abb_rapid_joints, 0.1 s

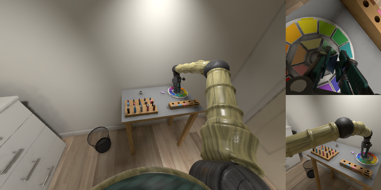R joints 111 51 27 53 -52 -89 -29, 730 -748 50, -40 5 -91, -23 96 15, 22. Torso joints 605. Camera 128 -41 665, 71 -34 -62, -43 -90 0
MoveAbsJ [111.1,50.9,27.3,53.0,-51.6,-88.5,-29.3], vmax, fine, tool0;
g_MoveTo 21.7;
Set_torso [604.8];

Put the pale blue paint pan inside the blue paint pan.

MoveAbsJ [110.7,50.8,27.2,52.8,-51.5,-88.1,-29.4], vmax, fine, tool0;
g_MoveTo 13.8;
